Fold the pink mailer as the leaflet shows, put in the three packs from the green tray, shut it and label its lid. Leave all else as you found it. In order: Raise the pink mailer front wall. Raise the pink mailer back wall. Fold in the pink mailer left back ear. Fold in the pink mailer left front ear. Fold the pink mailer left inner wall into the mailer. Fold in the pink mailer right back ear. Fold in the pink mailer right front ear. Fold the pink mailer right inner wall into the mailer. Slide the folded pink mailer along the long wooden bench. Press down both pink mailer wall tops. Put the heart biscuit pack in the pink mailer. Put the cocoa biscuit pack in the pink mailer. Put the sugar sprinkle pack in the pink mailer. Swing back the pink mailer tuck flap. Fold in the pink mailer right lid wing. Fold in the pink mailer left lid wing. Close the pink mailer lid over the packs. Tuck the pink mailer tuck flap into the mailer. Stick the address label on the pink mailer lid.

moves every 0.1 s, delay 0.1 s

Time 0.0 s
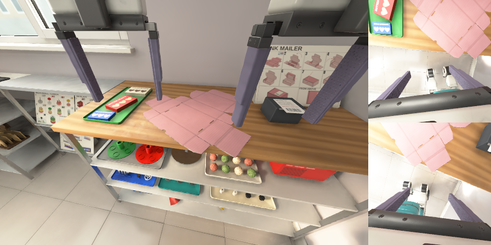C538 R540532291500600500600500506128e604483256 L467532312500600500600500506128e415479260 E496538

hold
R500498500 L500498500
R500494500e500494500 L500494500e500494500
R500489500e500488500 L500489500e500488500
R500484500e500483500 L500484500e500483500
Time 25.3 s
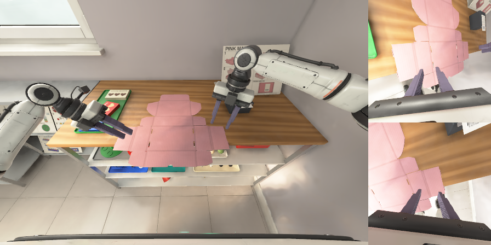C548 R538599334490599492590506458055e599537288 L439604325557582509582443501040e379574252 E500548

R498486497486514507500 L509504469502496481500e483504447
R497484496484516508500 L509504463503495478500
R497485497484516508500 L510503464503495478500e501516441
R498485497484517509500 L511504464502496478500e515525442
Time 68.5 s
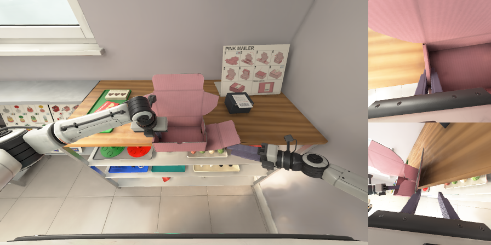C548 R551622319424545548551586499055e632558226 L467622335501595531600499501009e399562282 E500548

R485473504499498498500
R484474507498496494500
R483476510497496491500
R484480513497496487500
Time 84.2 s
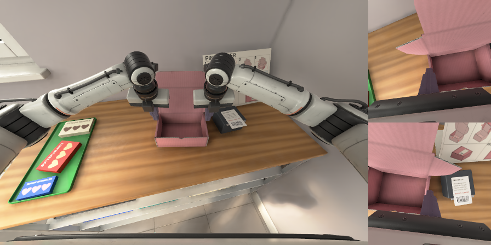C548 R529593340505596528600495500000e594546290 L467595341496596529600505498000e404549290 E500548

R547465478491501502500e540465480 L469498491494505497540
R547465476491501502500e539468475 L466502490495505497540
R544467477492501503500e534472473 L466505492496503498540e484500488
R528480486e520483483 L457509491495502499540e470499476
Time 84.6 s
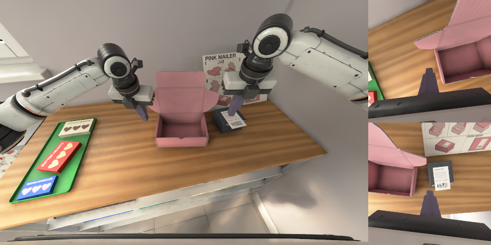C548 R550577330501599517600499500000e611532279 L454594338502598521600500490000e392549282 E500548

R510494495497500500500 L446511488494502499540
L439509487494501500540
L439506486495501500540
L441502485495500501540
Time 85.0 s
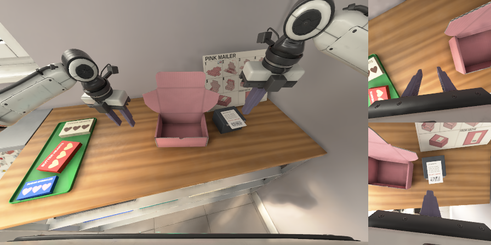C548 R554574328500599514600500500000e613531277 L431598333503599513599499488068e377547268 E500548

L441500483495499501528
L441499481496499501500
L441499479496499501500
L442499477496499502500
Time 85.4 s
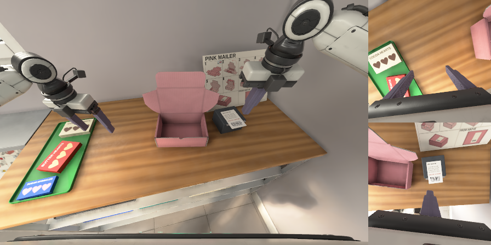C548 R554574328500599513600500500000e613530278 L404598325502600507599498489106e368543253 E500548

L443500476496500502500
L443502476497500501500
L446506476497499501500
L457512481
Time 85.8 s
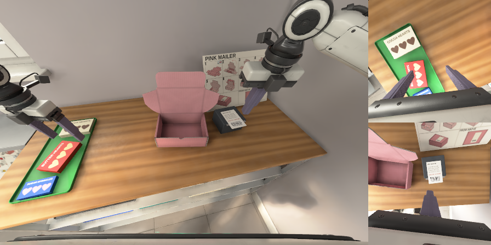C548 R554574328500599513600500500000e613530278 L379598314501600502599499489106e363539238 E500548

L470516486498500501500
L484511493
L495503498
hold
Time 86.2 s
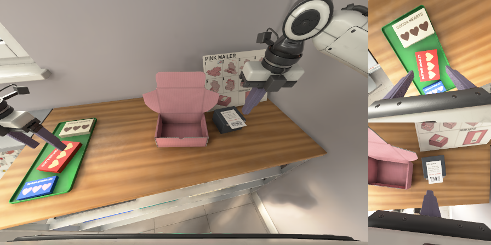C548 R554574328500599513600500500000e613530278 L367603309501600500599499489106e362537235 E500548

hold
hold
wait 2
R500500499
hold
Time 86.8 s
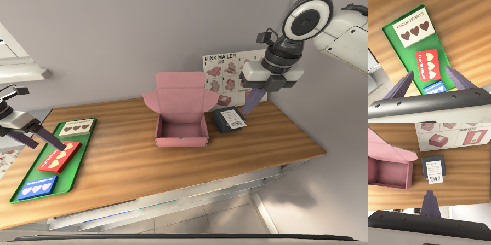C548 R554574328500599513600500500000e613531278 L367603309500600500599500490106e362537235 E500548

hold
hold
L499516500
L497532500500501500500
L497536499
